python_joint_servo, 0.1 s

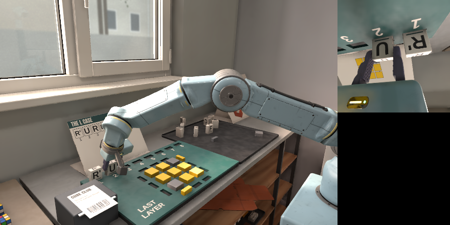R joints -41 63 -8 53 -26 51 33, 685 423 56, 44 0 -90, 0 100 0, 39. Torso joints 428. Camera 40 817 445, 65 -71 -26, -73 -68 1
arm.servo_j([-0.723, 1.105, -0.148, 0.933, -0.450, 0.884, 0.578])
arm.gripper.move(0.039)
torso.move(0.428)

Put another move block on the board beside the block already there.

arm.servo_j([-0.724, 1.105, -0.148, 0.934, -0.449, 0.882, 0.580])
arm.gripper.move(0.049)
